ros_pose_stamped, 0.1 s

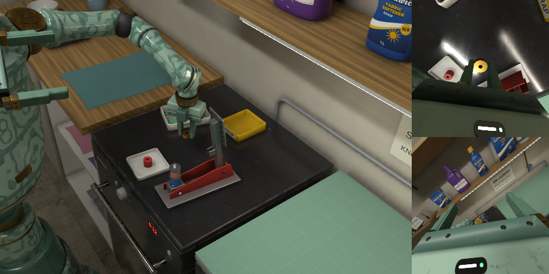R 427 -109 608, 73 68 -8, 62 -70 -37, 110. L 443 399 90, -2 1 -100, 100 -1 -2, 28. Base. Camera 878 -618 973, -26 73 -63, 94 35 1
right_pose: {position: {x: 0.4267, y: -0.1087, z: 0.6079}, orientation: {x: -0.721, y: -0.137, z: -0.573, w: 0.365}}
right_gripper: {position: 0.1100}
left_pose: {position: {x: 0.4429, y: 0.3993, z: 0.0902}, orientation: {x: -0.710, y: -0.704, z: 0.006, w: 0.010}}
left_gripper: {position: 0.0280}
base: {forward: 0.0000, left: 0.0000, turn_left: 0.000}

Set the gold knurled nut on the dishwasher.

right_pose: {position: {x: 0.4268, y: -0.1091, z: 0.6078}, orientation: {x: -0.721, y: -0.137, z: -0.573, w: 0.365}}
left_pose: {position: {x: 0.4511, y: 0.4117, z: 0.0552}, orientation: {x: -0.759, y: -0.651, z: 0.001, w: 0.011}}
left_gripper: {position: 0.0000}
base: {forward: -0.0001, left: 0.0001, turn_left: 0.001}
